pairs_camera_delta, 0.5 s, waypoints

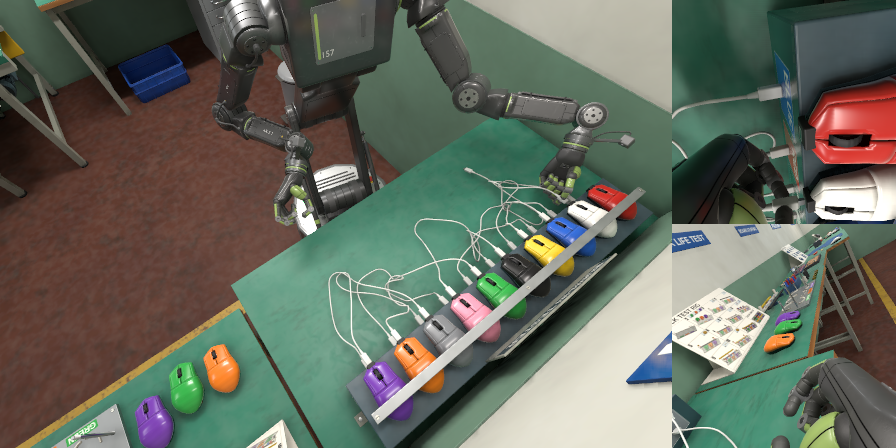R -93 -4 869, 50 86 -10, -86 48 -20, 10, tips 18 29 106, 18 64 107, 6 43 74, -10 40 66, -22 39 60. L 587 -57 856, -39 86 -33, -7 -39 -92, 0, tips 16 -35 106, 19 -54 109, 7 -45 62, -10 -43 56, -22 -42 51. Base. Camera 855, -5 -48 -87

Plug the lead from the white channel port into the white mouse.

R: rotation rx=+0.0 ry=+0.0 rz=+0.0 grip=+1 thumb thumb_x=+0 thumb_y=+0 thumb_z=+0 index index_x=+0 index_y=+0 index_z=+0 middle middle_x=+0 middle_y=+0 middle_z=+0 ring ring_x=+0 ring_y=+0 ring_z=+0 little little_x=+0 little_y=+0 little_z=+0 | L: position x=+2 y=+1 z=-1 thumb thumb_x=+2 thumb_y=-13 thumb_z=-6 index index_x=+2 index_y=+12 index_z=-8 middle middle_x=+0 middle_y=+0 middle_z=+1 ring ring_x=+0 ring_y=+0 ring_z=+0 little little_x=+0 little_y=+0 little_z=+0 | base forward=+0 left=+0 turn_left=+0.0
